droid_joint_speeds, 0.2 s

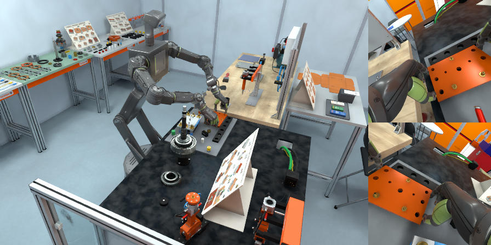R joints 76 42 -99 97 42 -52 82, 556 -144 883, 0 18 -98, 100 -5 -1, 33, tips 13 15 124, 14 82 125, 6 44 74, -10 40 66, -21 39 60. L joints 68 28 -88 90 39 -56 78, 563 40 882, -1 -24 -97, -100 2 1, 32, tips 11 -16 124, 14 -83 125, 6 -43 74, -10 -40 66, -21 -39 60. Torso joints 467. Base. Camera 940 -1588 1834, -31 78 -54, 92 39 3

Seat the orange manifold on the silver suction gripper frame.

[0.06, 0.03, 0.01, 0.05, 0.07, -0.04, -0.03, 0.66, 0.000, 0.000, 0.000, 0.000, 0.000, 0.000, 0.000, 0.000, 0.000, 0.000, 0.000, 0.000, 0.000, 0.000, 0.000, 0.05, 0.01, 0.03, 0.05, 0.05, -0.07, -0.01, 0.67, 0.009, 0.001, 0.004, 0.000, 0.000, 0.000, 0.000, 0.000, 0.000, 0.000, 0.000, 0.000, 0.000, 0.000, 0.000, 0.000, 0.000, 0.000, 0.00]
